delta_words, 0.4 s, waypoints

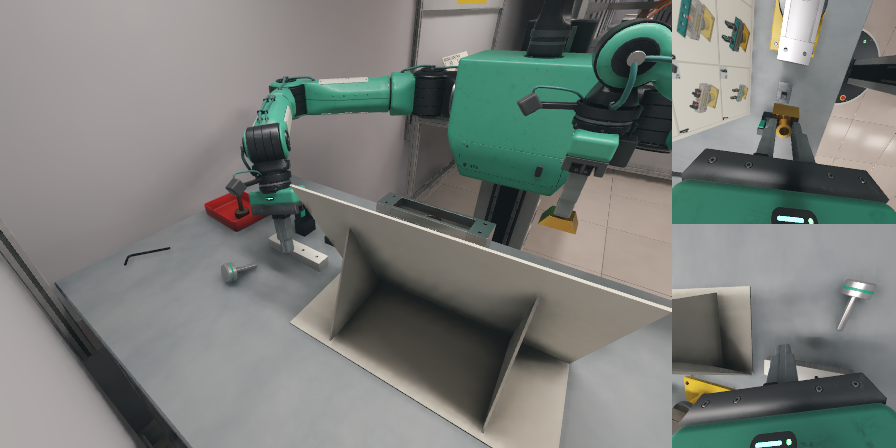R -111 403 531, 12 94 -31, -89 25 39, 0. L 350 258 433, 0 100 0, 60 0 80, 22. Base. Camera 474, -1 55 83, 100 2 0

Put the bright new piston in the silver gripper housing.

R left 26 up 2 away 15 tipaway 11 ccw 27 open 34 L up 1 close 21 B500500500
